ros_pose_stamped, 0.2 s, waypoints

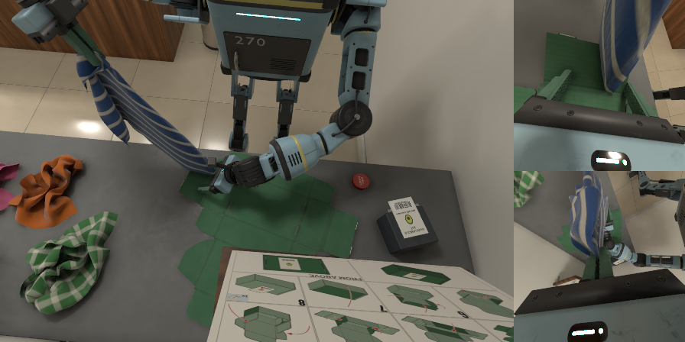R 429 -326 462, 11 42 -90, -96 28 1, 4. L 463 -142 22, -19 -67 -71, -96 28 -1, 96. Base. Camera 858 29 896, -44 -2 -90, -10 99 3
right_pose: {position: {x: 0.4289, y: -0.3257, z: 0.4622}, orientation: {x: -0.583, y: 0.782, z: 0.137, w: 0.173}}
right_gripper: {position: 0.0038}
left_pose: {position: {x: 0.4627, y: -0.1415, z: 0.0216}, orientation: {x: 0.552, y: -0.743, z: 0.231, w: 0.300}}
left_gripper: {position: 0.0961}
base: {forward: 0.0000, left: 0.0000, turn_left: 0.000}

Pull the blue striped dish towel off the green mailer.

right_pose: {position: {x: 0.4304, y: -0.3319, z: 0.4751}, orientation: {x: -0.582, y: 0.782, z: 0.138, w: 0.176}}
right_gripper: {position: 0.0000}
left_pose: {position: {x: 0.4612, y: -0.1358, z: -0.0050}, orientation: {x: 0.560, y: -0.748, z: 0.211, w: 0.285}}
left_gripper: {position: 0.0963}
base: {forward: 0.0000, left: -0.0001, turn_left: 0.000}
